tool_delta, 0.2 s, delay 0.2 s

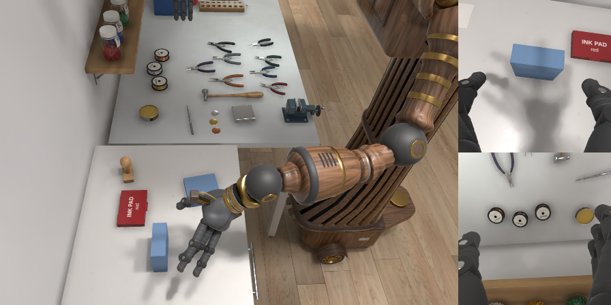R -111 666 1239, 0 100 0, 7 0 -100, 126, tips 0 -75 145, 23 74 147, 0 74 147, -23 74 147. L -53 787 444, -70 70 -9, -13 -1 99, 113, tips 0 66 145, 23 -102 129, 0 -65 147, -23 -102 129. Camera 1782, 5 75 66, 100 -7 0

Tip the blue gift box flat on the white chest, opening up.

R499499501500500500500 L500497504501502500501t500500500i500500500m500500500r500500500
